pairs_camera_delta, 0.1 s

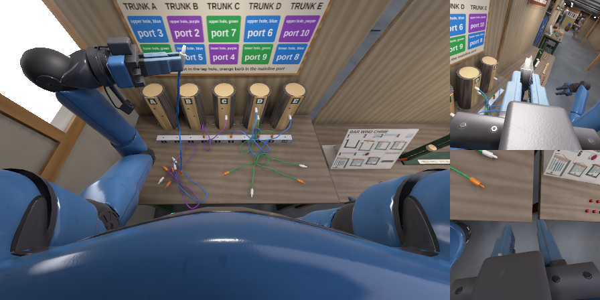R 549 203 623, 22 -4 97, 91 -34 -22, 36. L -111 -198 339, 94 -23 26, 34 74 -58, 15. Base. Head 0 62. Camera 1738, 0 -47 -88

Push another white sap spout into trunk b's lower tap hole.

R: position x=+0 y=+0 z=+0 rotation rx=+0.0 ry=-0.1 rz=+0.0 | L: position x=+60 y=+8 z=+15 rotation rx=-3.5 ry=+1.2 rz=+3.3 grip=-15 | base forward=+0 left=+0 turn_left=+0.0
